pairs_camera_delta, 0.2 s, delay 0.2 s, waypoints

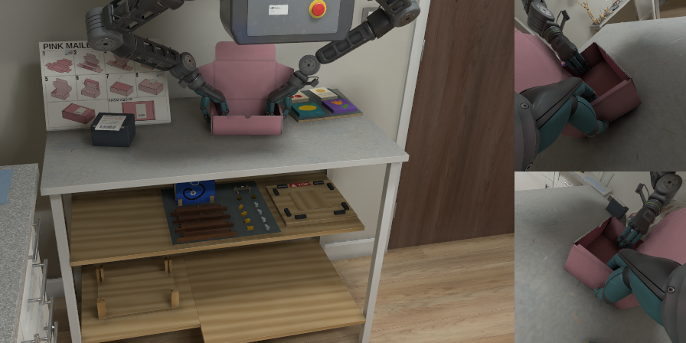R 76 -184 2071, -3 88 47, -98 6 -18, 3, tips 16 39 123, 21 58 124, 5 57 123, -13 56 120. L -154 -183 2045, -3 88 48, -99 2 -11, 21, tips 16 -32 123, 21 -67 125, 4 -68 125, -13 -67 121. Base. Camera 1732, 4 -88 -47

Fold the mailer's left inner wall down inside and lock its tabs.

R: position x=+2 y=+4 z=+2 rotation rx=+0.1 ry=+0.3 rz=-0.3 grip=-3 thumb thumb_x=-5 thumb_y=+23 thumb_z=-11 index index_x=-1 index_y=-17 index_z=-8 middle middle_x=+0 middle_y=-8 middle_z=-5 ring ring_x=+0 ring_y=-4 ring_z=-2 | L: position x=-3 y=+3 z=+1 rotation rx=+0.1 ry=-0.2 rz=+0.2 grip=-19 thumb thumb_x=+1 thumb_y=-22 thumb_z=-8 index index_x=+0 index_y=+17 index_z=-5 middle middle_x=+0 middle_y=+8 middle_z=-3 ring ring_x=+1 ring_y=+3 ring_z=-1 | base forward=+1 left=+0 turn_left=+0.0
